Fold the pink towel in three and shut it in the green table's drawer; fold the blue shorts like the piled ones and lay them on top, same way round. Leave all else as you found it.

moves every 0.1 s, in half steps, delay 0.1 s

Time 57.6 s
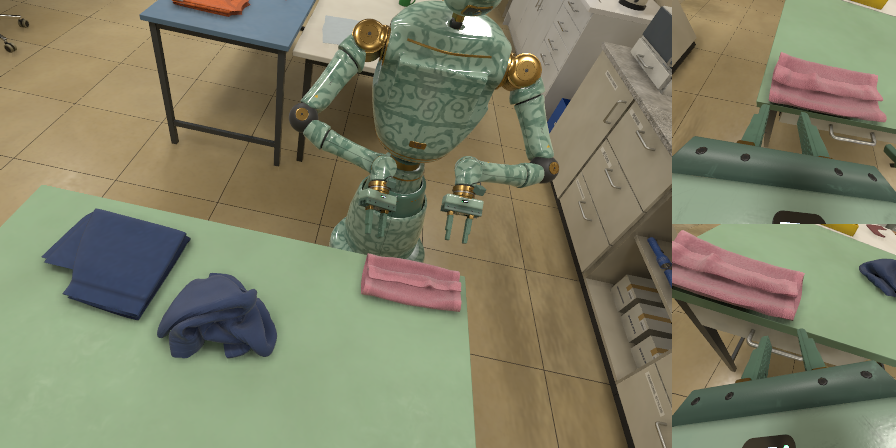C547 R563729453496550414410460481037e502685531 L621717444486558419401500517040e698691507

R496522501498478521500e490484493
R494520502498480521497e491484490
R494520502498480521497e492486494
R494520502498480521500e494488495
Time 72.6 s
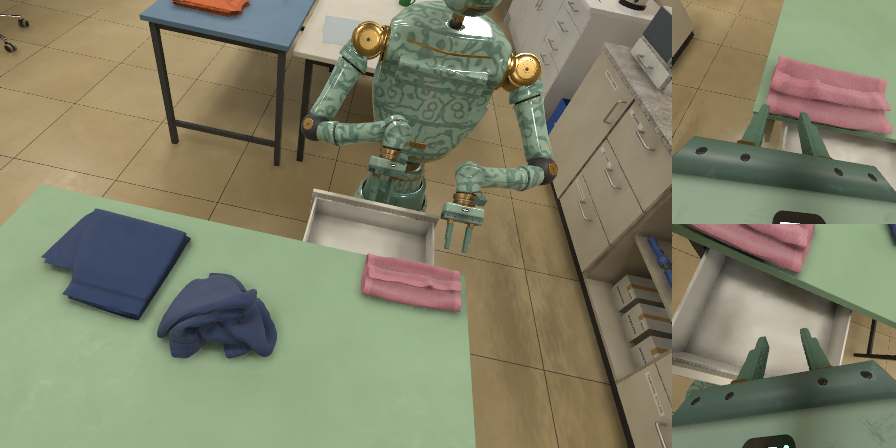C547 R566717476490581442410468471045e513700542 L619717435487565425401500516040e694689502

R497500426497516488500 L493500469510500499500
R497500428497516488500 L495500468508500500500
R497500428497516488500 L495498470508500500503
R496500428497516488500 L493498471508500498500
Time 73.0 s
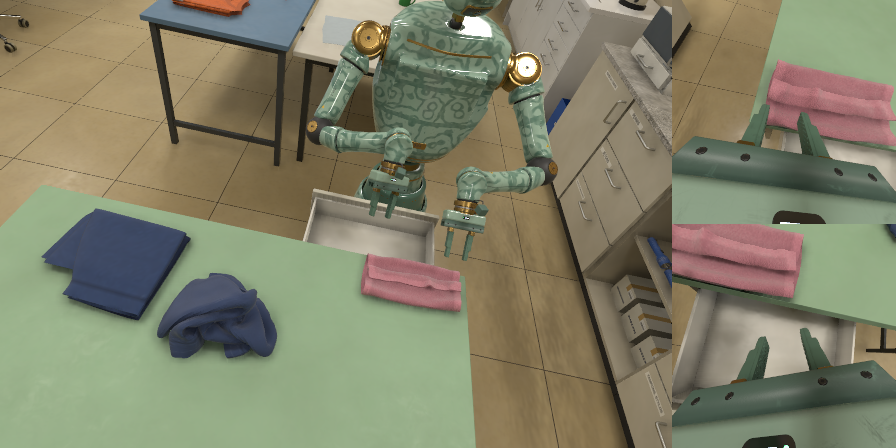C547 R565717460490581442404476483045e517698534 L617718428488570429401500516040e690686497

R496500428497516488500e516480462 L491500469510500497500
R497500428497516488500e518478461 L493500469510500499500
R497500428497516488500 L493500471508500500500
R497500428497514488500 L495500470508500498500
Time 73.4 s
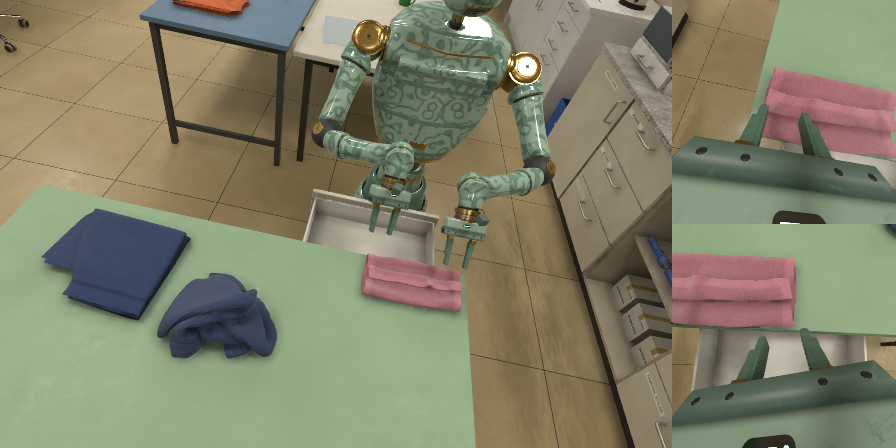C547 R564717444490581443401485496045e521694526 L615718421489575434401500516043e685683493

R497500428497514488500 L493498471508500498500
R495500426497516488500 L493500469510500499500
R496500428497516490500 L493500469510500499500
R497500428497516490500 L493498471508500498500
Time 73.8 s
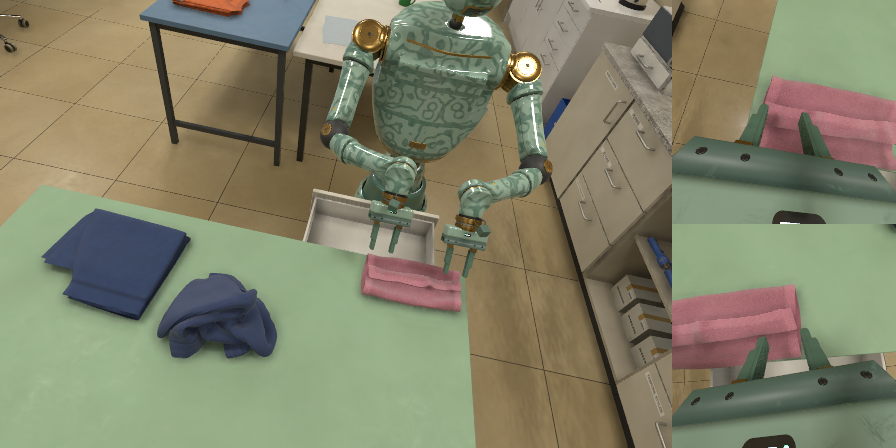C547 R564717428490582443401494508045e528689518 L614718414490579440401500516043e679680490

R497500432497514490500 L494498473508500498500
R496498459496508493500 L497498482
R498498486
hold
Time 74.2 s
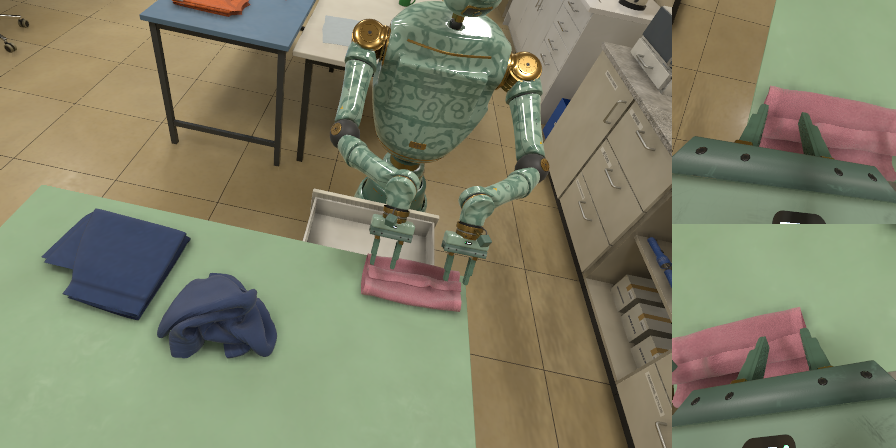C547 R563718417491582443401500517045e535682511 L613718410491582444401500516043e674677487

hold
R499514482501500502500 L495512485
R498528463 L490526467
R498534457 L488530460
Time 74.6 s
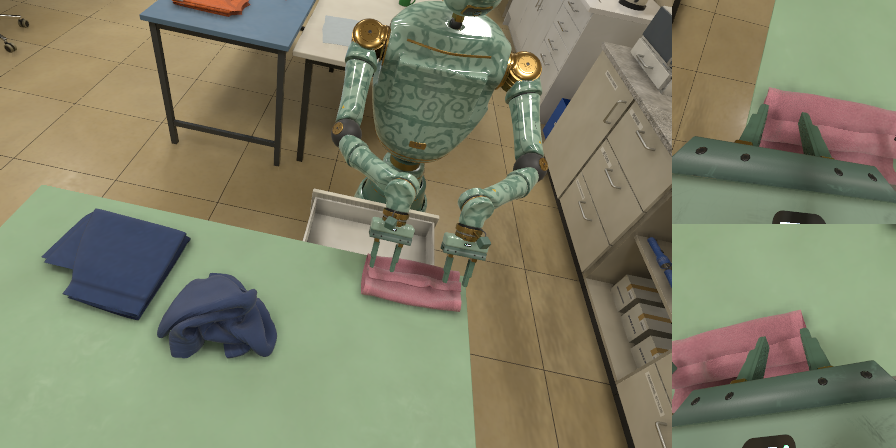C547 R563720414490582443401499517045e536682510 L612720407491582444401500516043e672677487

R497532461500500500500 L489530464
R497528476 L494526479
R498524492 L498524494
R500524500 L501526502
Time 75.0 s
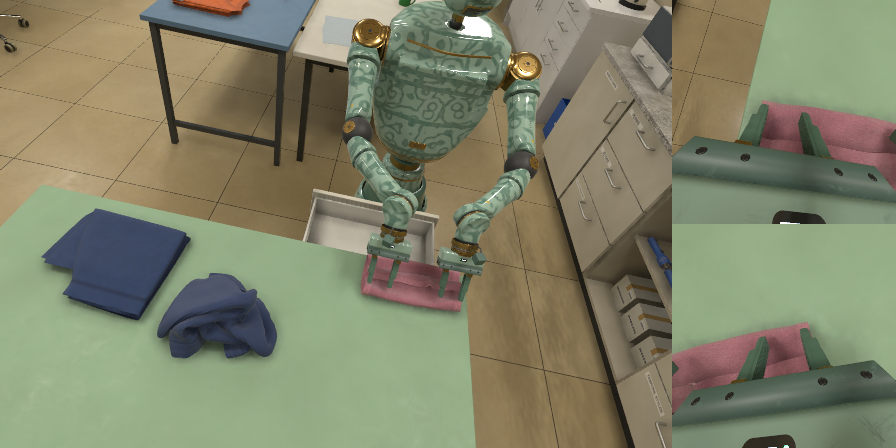C547 R563727407490582444401499517045e543676506 L610727401491582444401500516043e664675486

R499522502 L501524502
R501514502
L501504502
hold
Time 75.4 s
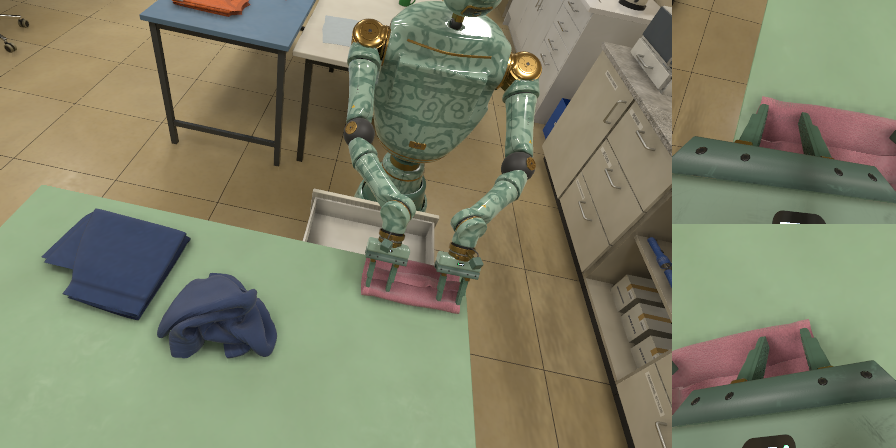C547 R562731407490582444401499517045e544676506 L610731401491582444401500516043e663676486

hold
L500498500
hold
R500500500 L500500500
R500504500 L501504502
R501506502 L501508502
R501508502 L501508502
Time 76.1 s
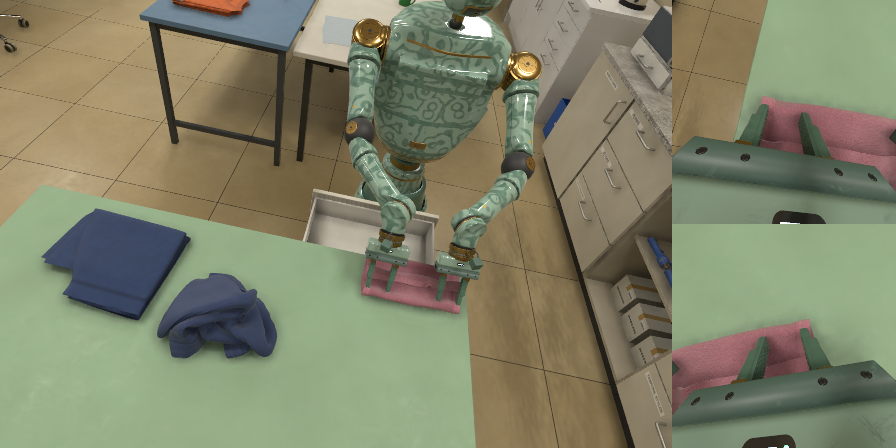C547 R563731407490582443401499517045e545676506 L610731401491582443401500516043e663677486

R498508501 L500508500
R500508500 L500510500
hold
L501508502
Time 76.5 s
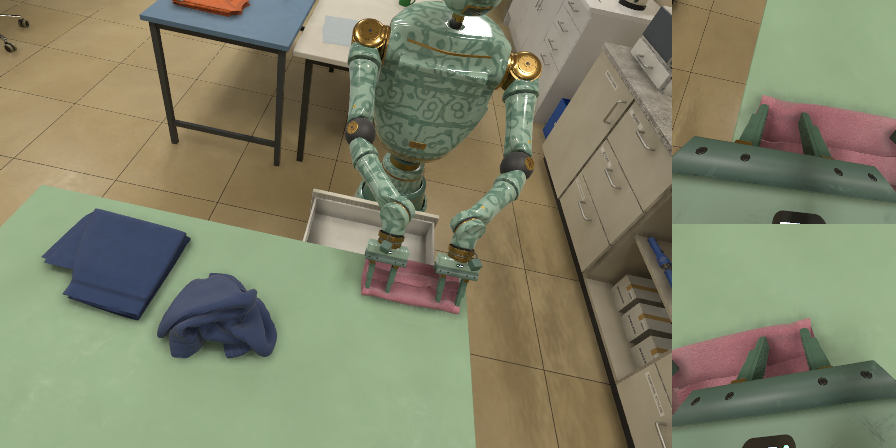C547 R563732407490582443401500517045e545676506 L610732401491582443401500516043e662677487

R498506501
R498508501
R500508500502500499493 L500508500500500500495
L498508501
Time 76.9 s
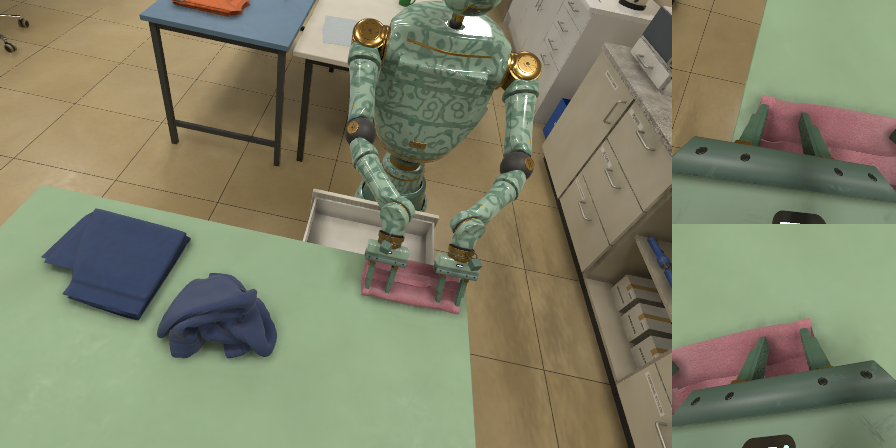C547 R563733407490582443401500517045e545676506 L610733401491581443401500516043e662677487

R501508502500500500490 L498508501502500499492
R501506502 L498508501
R500508500502500501496 L499508502502500499495
hold
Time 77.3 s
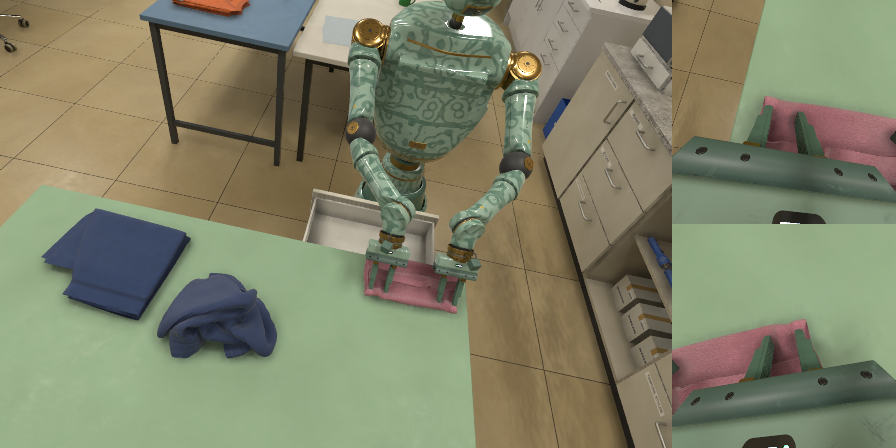C547 R563733407490581443401500517028e545677506 L610733401490581443401500516028e662677487

R500508500502500499492 L498508501502500499492
R500508500500500500500
R498510501501500502494 L498510501502500499493
L498508501
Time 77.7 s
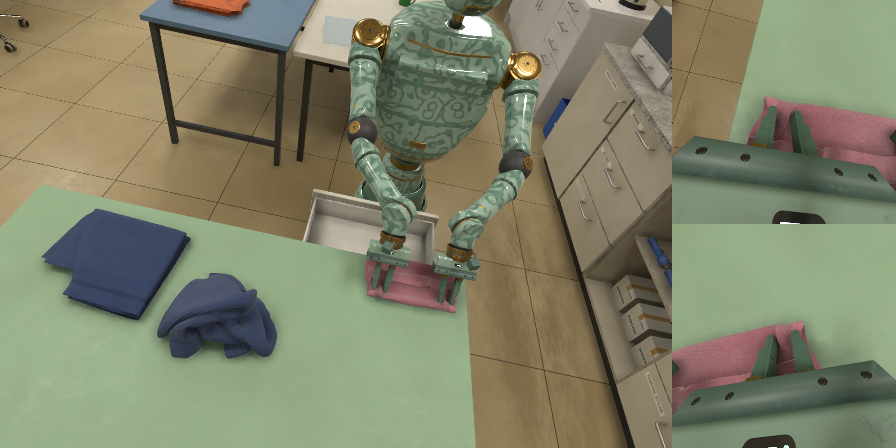C547 R564733407491581443401500516017e546676506 L609733401490582443401499516017e661677487

R498508501502500499491 L500508500502500499493
R498510501502500499492 L500510500
R498510501 L502510499501500498493
L500510500501500498494
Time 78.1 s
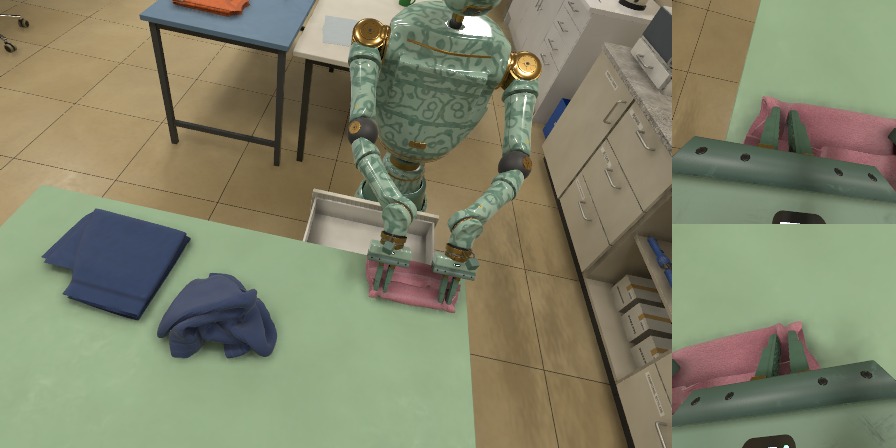C547 R565733407491581442401500516014e547676506 L608733402490582443401499517010e661677487

R498508501502502501493 L500510500502498499495
R500510500 L500510500502498499495
R498510501502500501494 L502510499502500499495
R498508501502500499494
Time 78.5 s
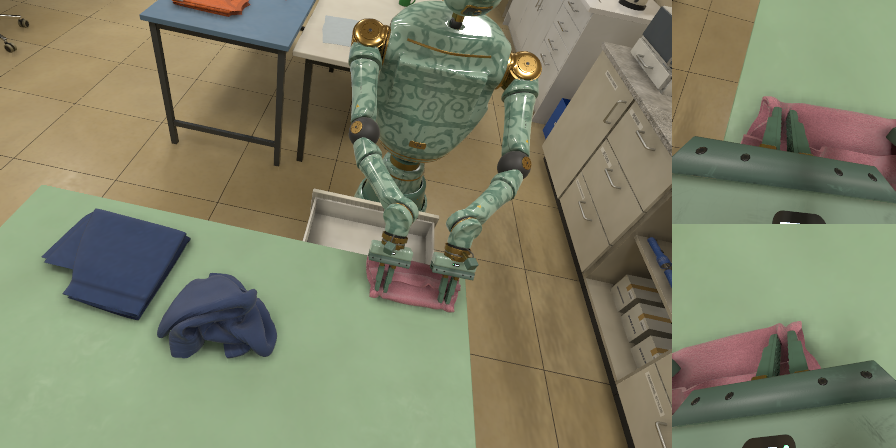C547 R565733407490581443401500517012e548675505 L608733402490582443401500516009e660677487

R498510501502500499494
hold
L502510499
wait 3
R497494505496500501500 L501494504494500500500
R498478507488502503500 L502478506488500501500
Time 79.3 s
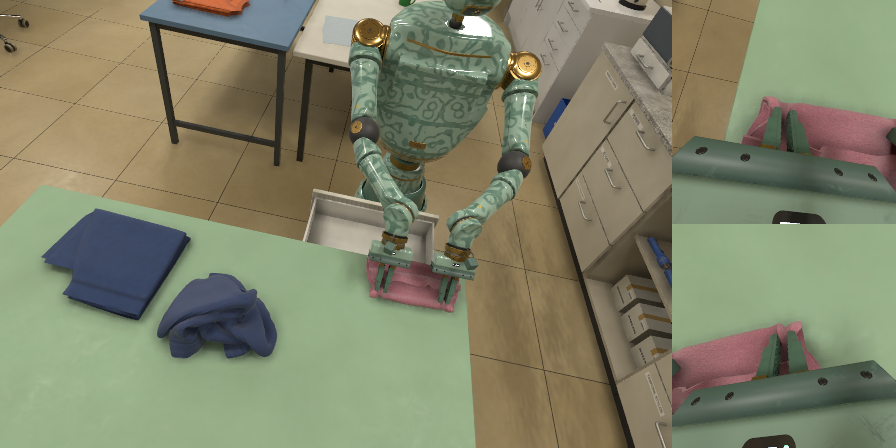C547 R565733407490581443401500516012e548675505 L608733402490582443401500517009e660677487

R498466509484502503500 L504468507486500502500
R499460511484500503500 L504460507484498503500
R498458515482500503500 L504460513482498501500
R499458517480500504500 L505458517480500502500
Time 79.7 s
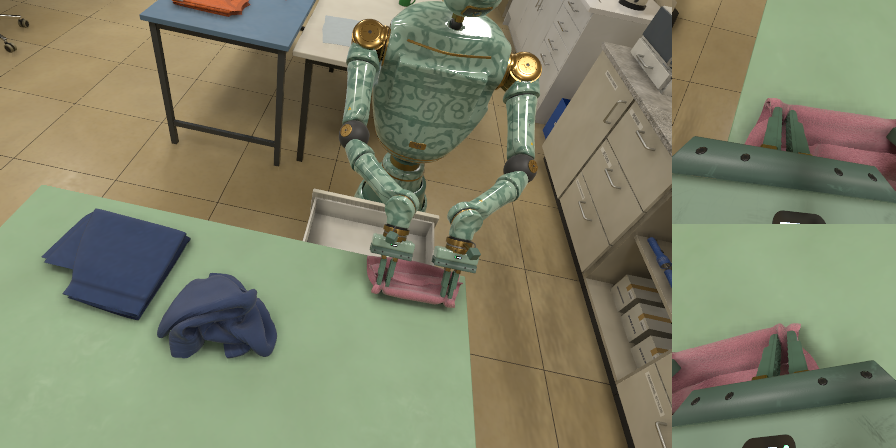C547 R565726409489575435401500516011e540682509 L608726403489575435401500516008e667679488

R502458520480502504500 L506458519480500504500
R502456520480502504500 L506456519480500504500
R502456520480500504500 L504456520480500502500
R500458521480500504500 L502458522480500502500e528506510
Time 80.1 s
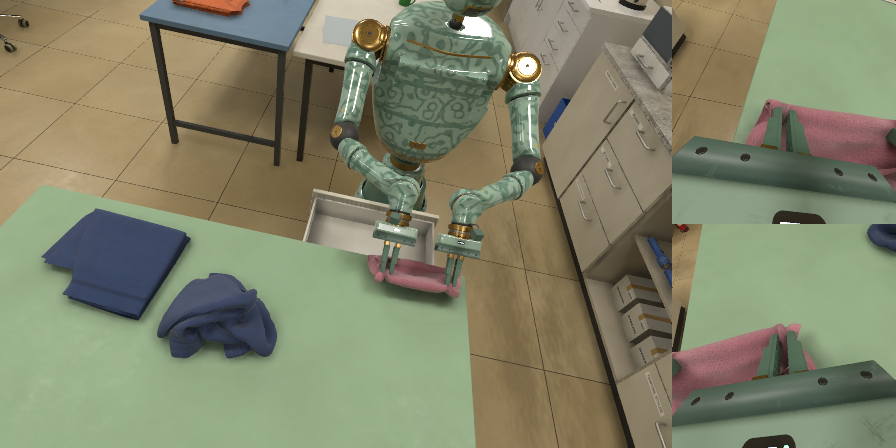C547 R566717413488565425401500517011e534687515 L609717407487565425401500516008e675683491

R502458527478502504500 L505458526480500502500
R505456530478502504500e479516521 L505458532480500504500
R506458534481502506500 L506458534480500504500
R505456532480500504500 L506456534480498502500
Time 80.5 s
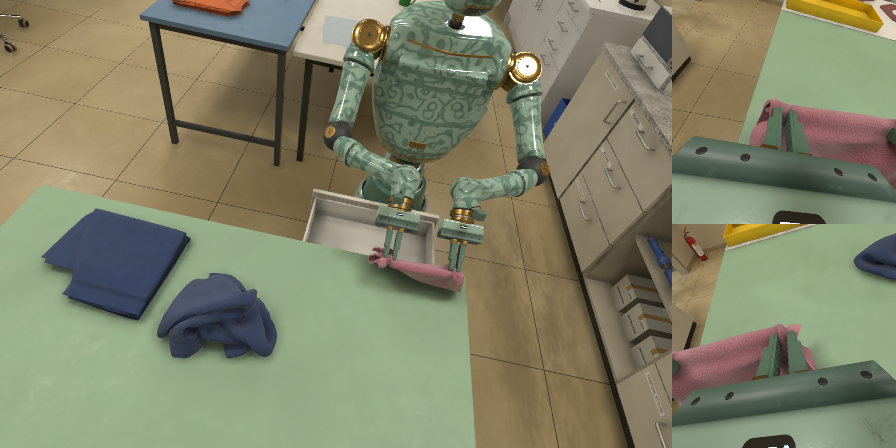C547 R567708419486553416401500517011e530691520 L610708413486553416401500517008e681685493

R506458534480500504500 L506456534478498502500
R503460532480500504500 L505460532480500504500
R504474520 L504476520488500501500
R500490506496502501500 L502490506
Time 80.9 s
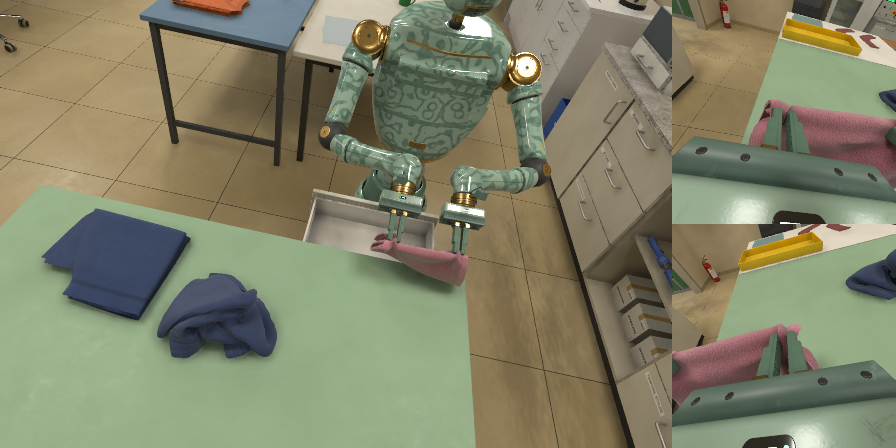C547 R568699426485540410401500516011e526695524 L611699420485540409401500517008e686688497

L500500500
hold
hold
hold
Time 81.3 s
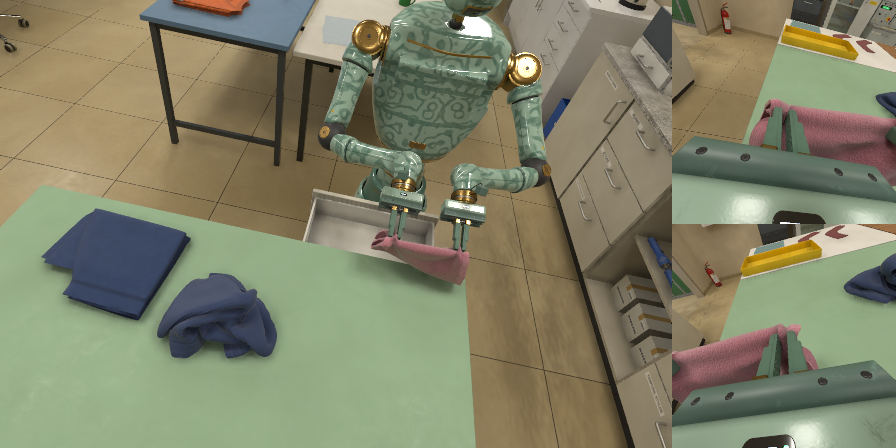C547 R568698427484539409401500517011e527695525 L611698421485538409401501516008e686688498

R500500500
hold
hold
hold
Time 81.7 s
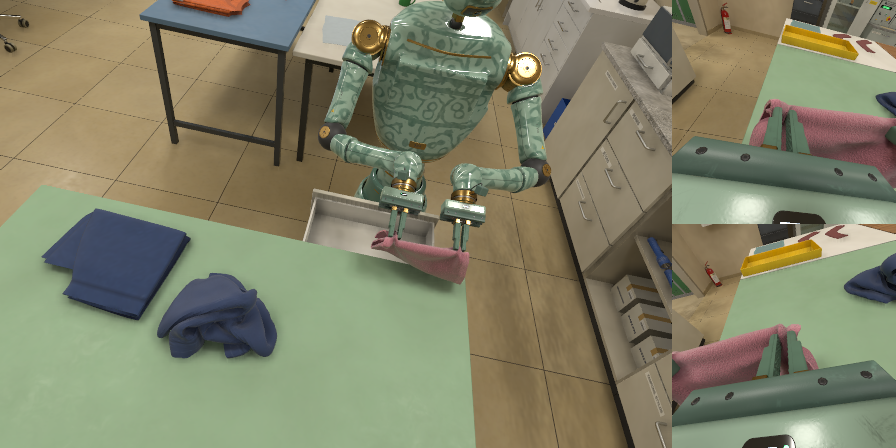C547 R568698426484539409401500517011e527695525 L611698421485538409401501516008e686688498

hold
hold
hold
hold
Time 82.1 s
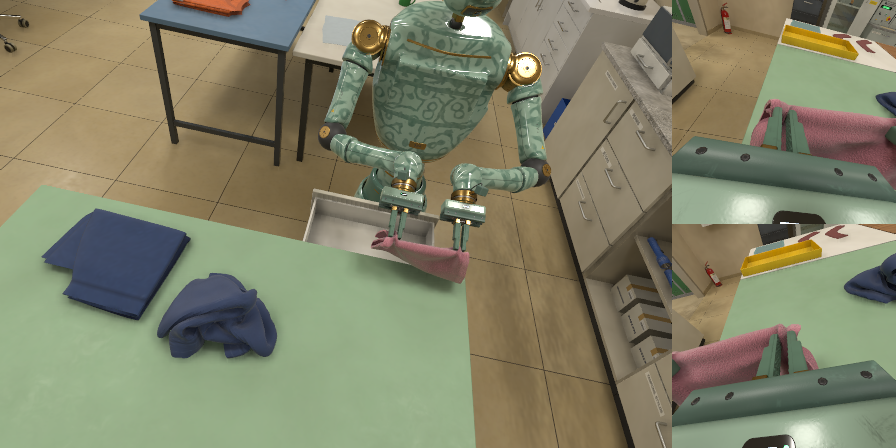C547 R568698426484539409401500517011e527695525 L611698421485538409401501516008e686688498

R495500524504500499500 L497500524504500501500e501502502
R491502548508500500500 L491502548510500499500
R490504559510500499500e486518529 L490502559512500499500
R488504560512502499500e488516529 L490504559512500499500
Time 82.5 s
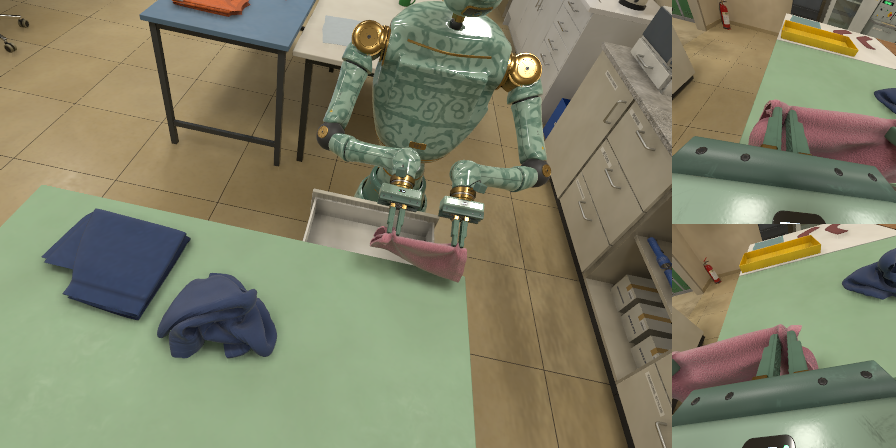C547 R567698431485541410401500516011e525697528 L610699425485541410401500517008e686689499

R490504557512502499500 L490504557512500499500
R490506557510500499500 L489504555510500497500
R484512553510500497500 L484512551510500497500
R481518547510502497500 L479518548508498500500e475520516
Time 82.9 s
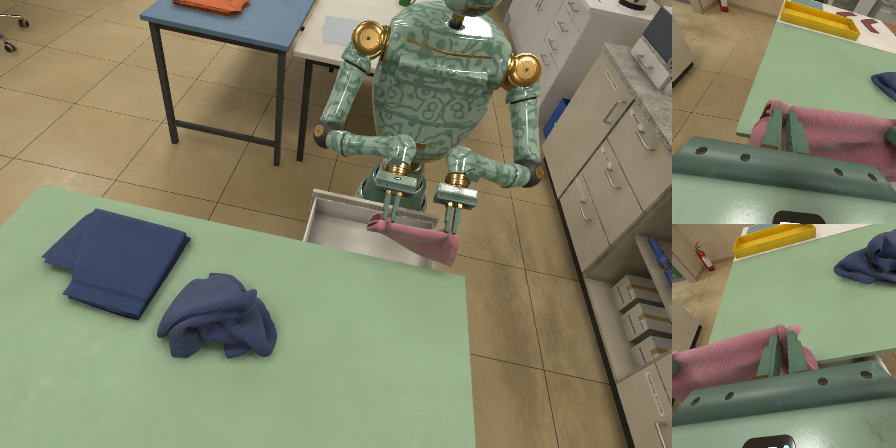C547 R565700444486549414401500516011e523701535 L608700438485549414401500517008e684694503

R479522544508502500500 L478522544508498500500
R478524544508500500500 L478524544508500498500
R478522546508500498500e473506535 L478522546508500498500
R478522544508502498500e475504535 L478520546508500498500
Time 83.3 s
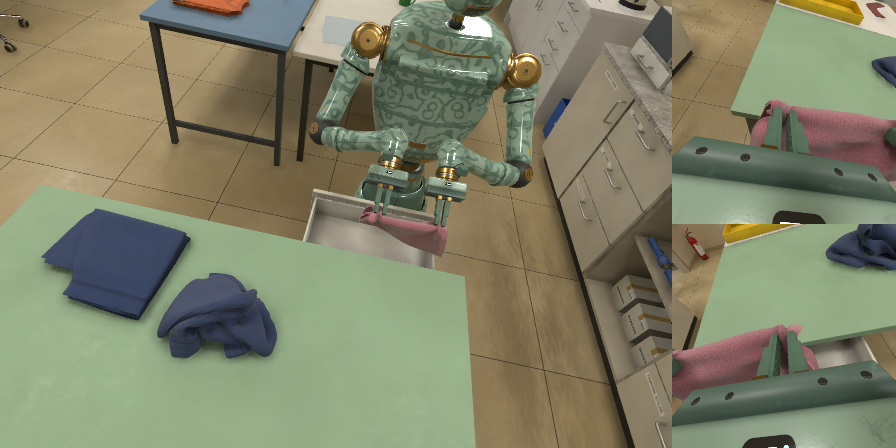C547 R561704454486554417401500516011e519703543 L604704448486555417401500517008e678698507

R478522544508502500500 L478520546508500498500
R479524544508500500500 L479524544508500500500
R482534539508500500500 L482532539506500500500
R484542532 L484540532506500498500
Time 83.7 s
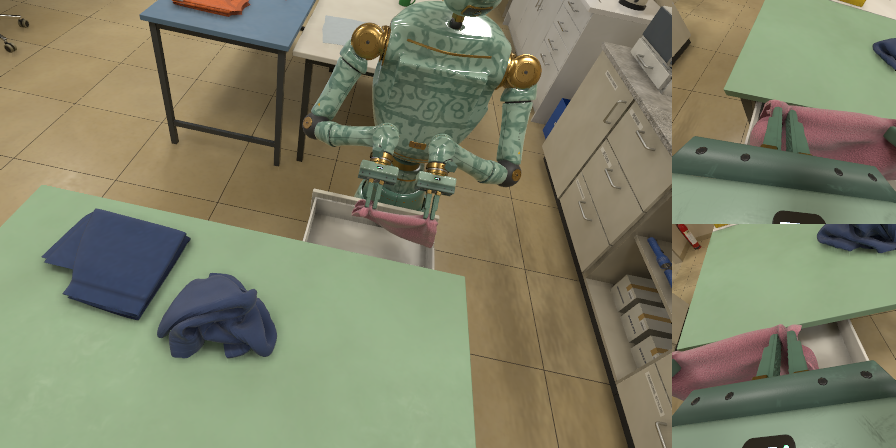C547 R556709463487559421401500517011e513704551 L599709457486560421401500517008e673703512

R486546529504500499500 L488546529506500498500e496508514
R486544529504500499500 L486546529e497506511
R484544530506500498500 L486546529504500499500e496508514
R485546527506500500500 L488544529506500498500
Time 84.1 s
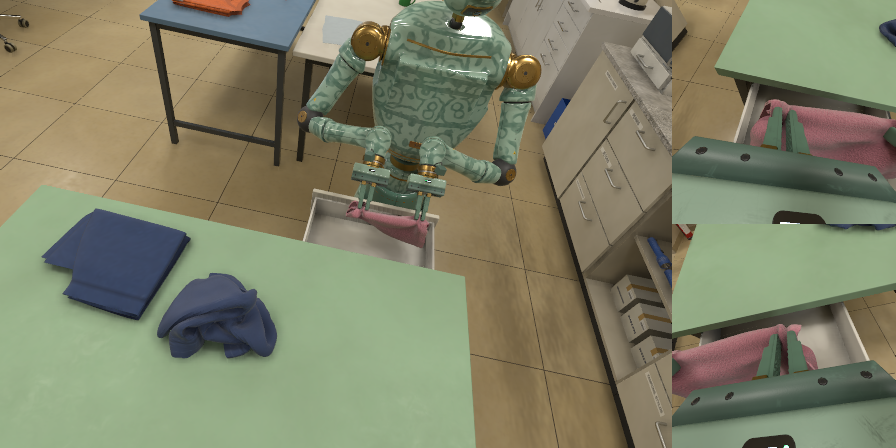C547 R553719470487562423401500517011e508704559 L596719464487562423401500517008e672705516

R491546517504500501500 L491544519
R495546510504500499500e490496509 L497546509504500499500
R495544506504500499500e493496504 L499544504506500500500
R495544504506500500500e497498503 L497544505506500500500
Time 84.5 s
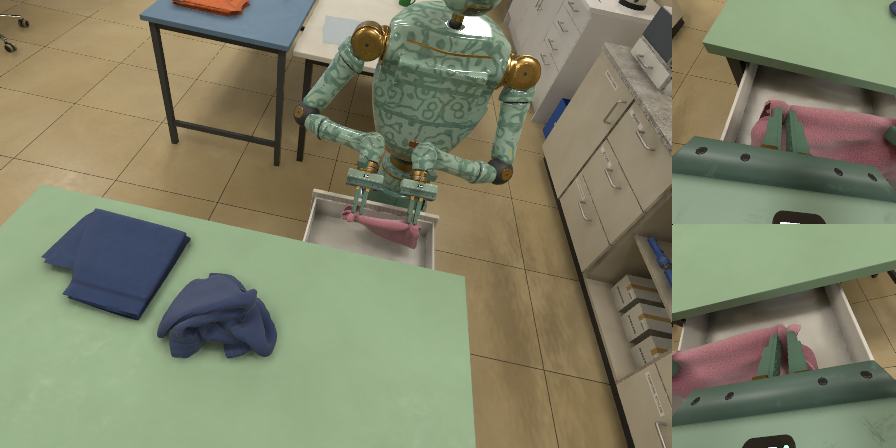C547 R551729474487565425401500516011e505703563 L593729468488565425401500517008e671707518

R497544505506500500500e499500504 L497546505504500499500
R497542505e499500504 L499542502504500499500
R497526503502500499500 L501524502
R499508502 L501508502
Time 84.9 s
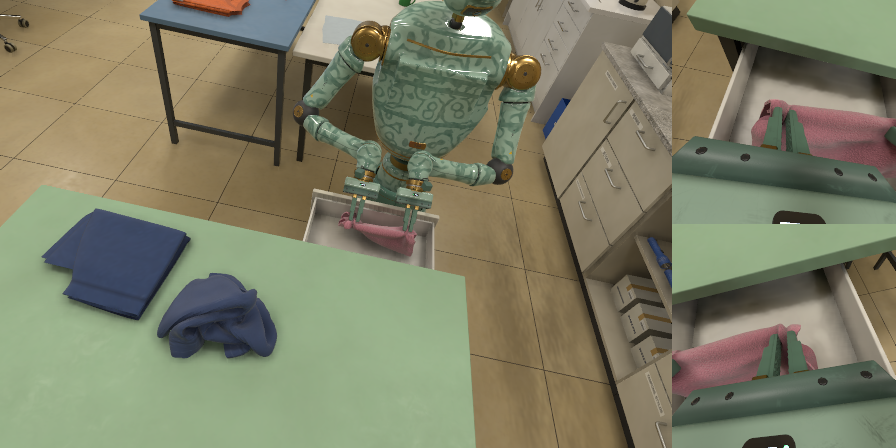C547 R550738475488567427401500517011e505702564 L593739469488568427401500516008e671707519

hold
hold
hold
hold
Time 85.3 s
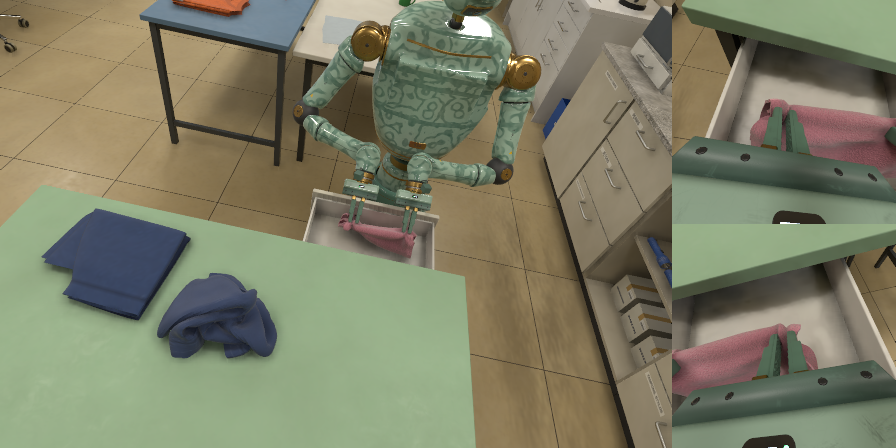C547 R550740475488568427401500516011e504702565 L593740469487568428401500517008e671707519

hold
hold
hold
hold
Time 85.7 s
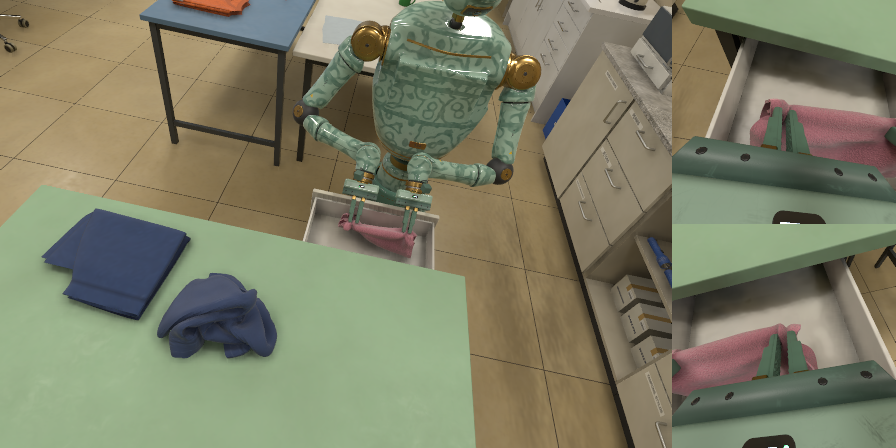C547 R550740475488568427401500516011e504702565 L593740469487568428401500517008e671707519

hold
hold
R498512492504502499500 L500510492504500499500
R497524484508502500500 L499524484508500498500
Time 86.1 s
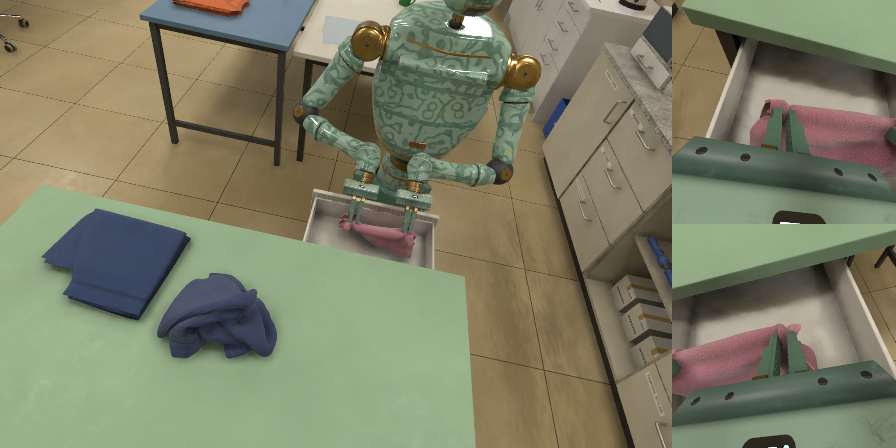C547 R550740475488568428401500517011e504702564 L593740469487568428401500517008e671707519

R496530480508500500500 L498528480508500498500
R497528482508500498500 L499528482508500498500
R497528484508500498500 L499528482508500498500e493490483
R497528482508500500500 L499530482508500498500e492490481
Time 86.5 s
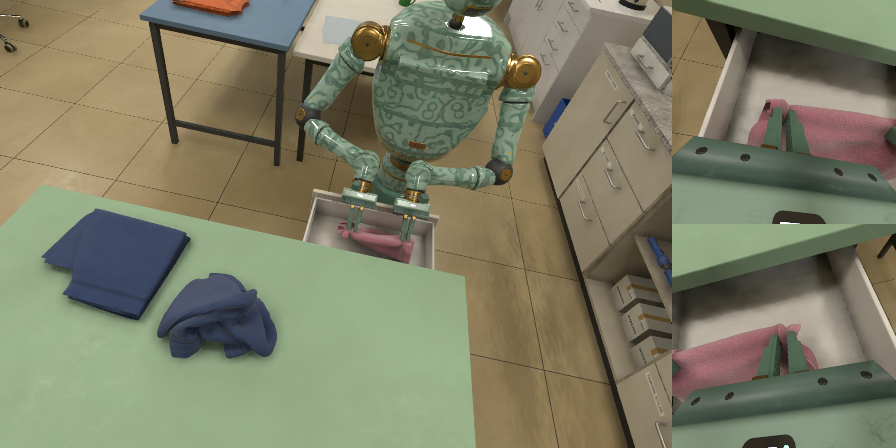C547 R549746470488572432401500517011e506703561 L592746464489573432401500517008e669706517

R494528481508500500500 L498530480508500498500
R494528479508500500500 L500528477508500500500
R494526479506500500500 L500526477506498500500
R494528479506500500500 L500526477506500498500
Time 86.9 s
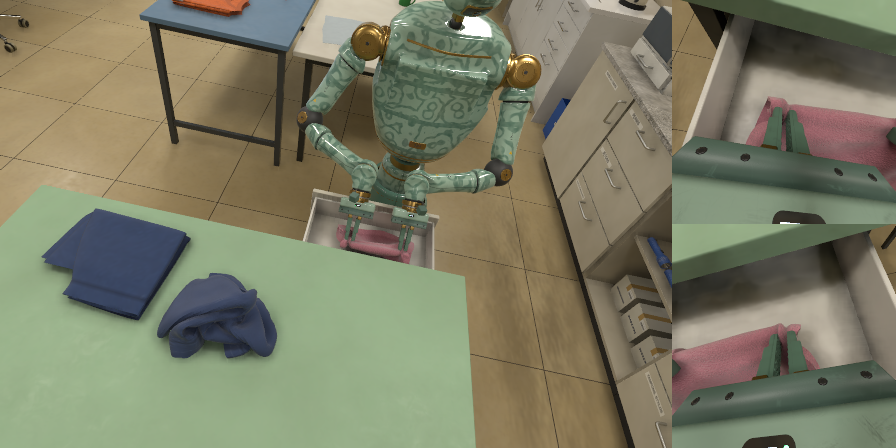C547 R548753466489576436401500517011e508703557 L591753460489576436401500517008e668704513

R492528479506500498500 L501528477506500498500
R492526479506500498500 L501528477506500498500
R491522476506500500500e506492471 L500524473506500498500
R490520472506500500500 L502522470505498496500
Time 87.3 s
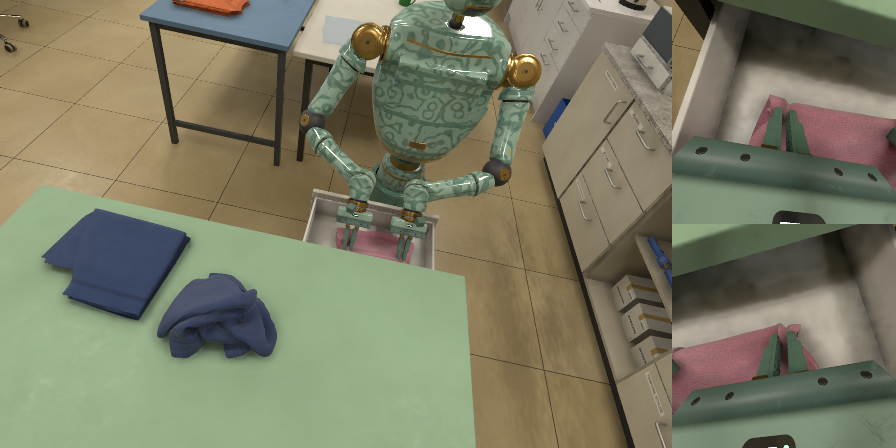C547 R547759461490579439401501517011e510703552 L591759455489579440401500517008e665703511

R492518471506500500500 L501518468507498496500
R490518474508500500500 L502516470506500498500
R491510484 L503512480504500499500
hold
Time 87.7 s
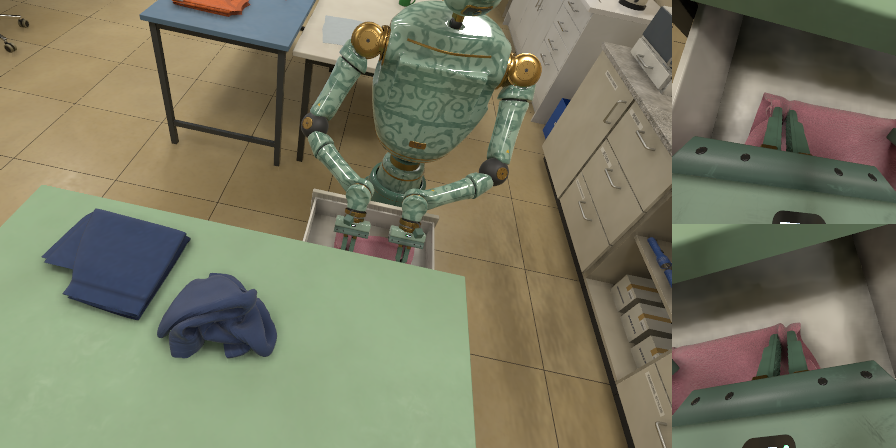C547 R546763455491582443401501517011e513702546 L590762449490582444401499517008e660700508

hold
L506500500
R494502502
hold
R492502502501500502510 L508504500499500498510
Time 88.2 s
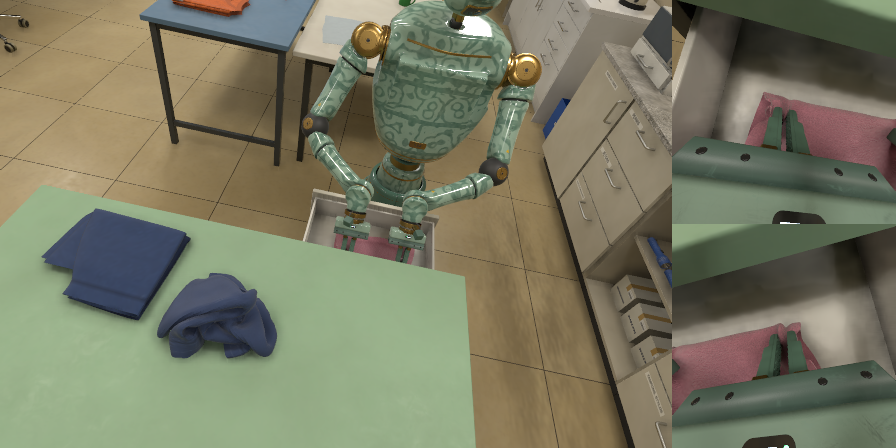C547 R546763454492582443401501516011e513702545 L590762448490582444401499517008e660700507

R490504503501500504504 L510506499499500498507
R488506503499502504519 L512508499499498498513
R491508505 L512506499
R487508506501500502522 L512506499499500498516
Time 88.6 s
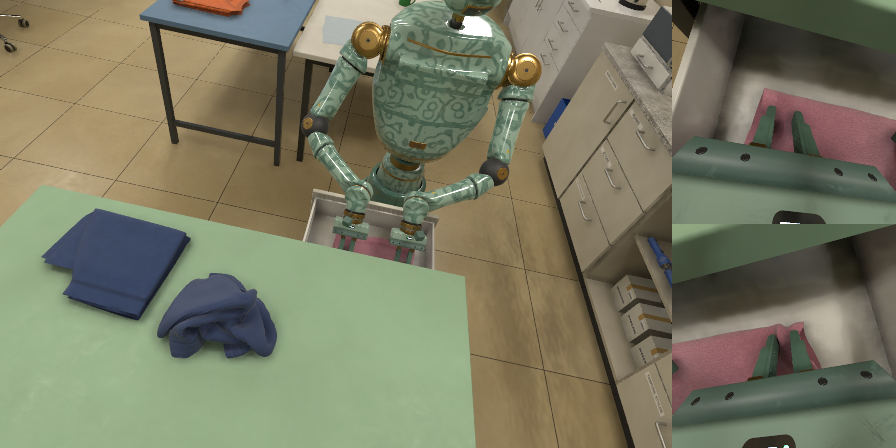C547 R544763455490582443401499517030e513702545 L591764448491582443401500516030e660700507

R488504503 L510504499499500498500
R488502503501500502510 L512502499499500498511e508498493
R488502503 L514502498
R492496502502500499500 L510494499502500499500
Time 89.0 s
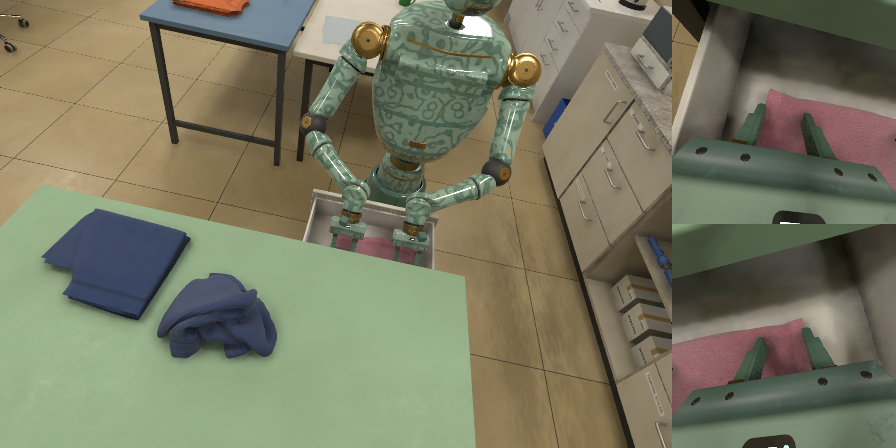C547 R542764455489582443401499517050e512701546 L594764448491582443401501516051e662700507

R495480504504500499500 L507480502504500499497
R495468506504500501500 L503468503504500499500
R499462504504500501500 L501462504504500499500
R501462504504500499500e486488494 L502462506504500499500
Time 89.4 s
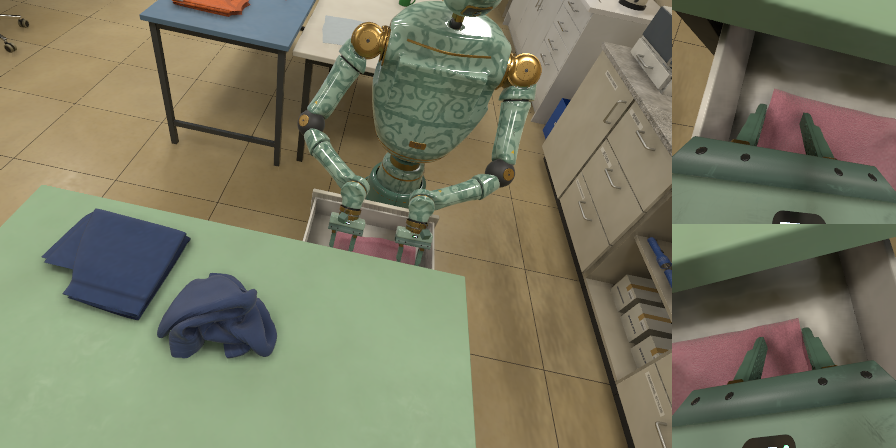C547 R541759456489583445401499517050e510700546 L595759448492583445401501516048e665699506

R501462504504500499500 L501464504506500498500
R500458506508500498500 L502460506508500498500
R503448512512500499500 L501448512510498499500e505492488
R503440516514500498500 L501442518514498498503
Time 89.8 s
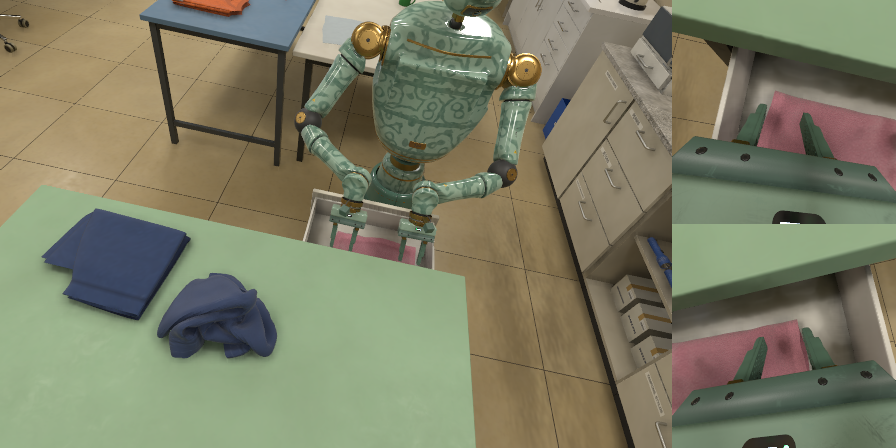C547 R541750457490586449401499517050e507698545 L595750449492586449401501517048e666699505

R503440518516500497500 L501440518516500497500
R503440518516502497500 L501440518516500497500
R505440517516502497500 L501440518516500497500
R505438517516500497500e493478475 L501438518516500497500
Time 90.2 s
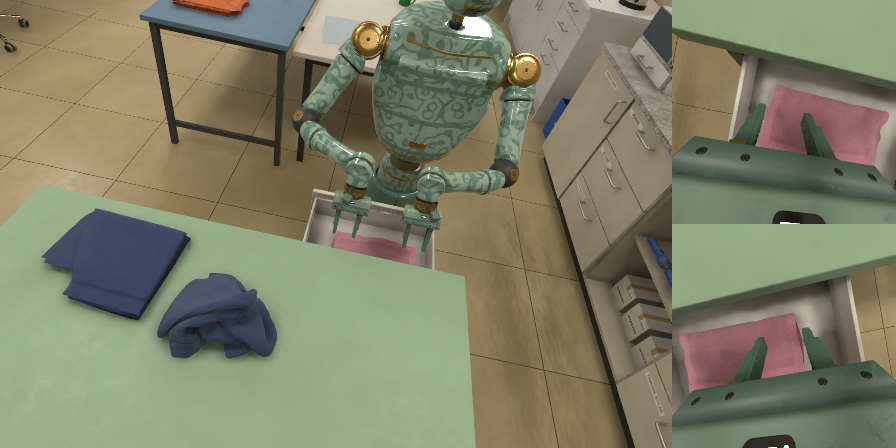C547 R542738461492591459401499517050e505696543 L596738453494591459401501517051e666697503

R505438517516500497500 L501438518516498497500
R505440517516500497500 L501440518515498495500e479484485
R505440517516500497500 L501440518515500495500
R504450513514500498500 L500450515514500498500
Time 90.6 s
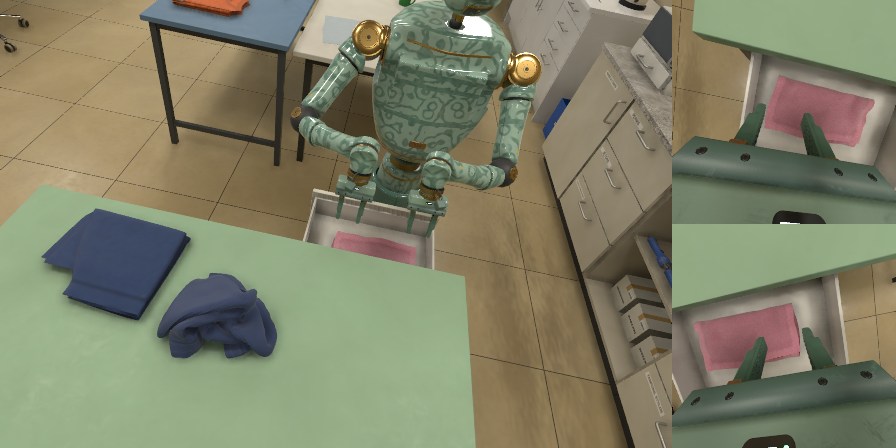C547 R543725465494595470401499517050e503691538 L596725457496595469401501517051e663695501

R502474508 L498474509
hold
L500500500
R500498500
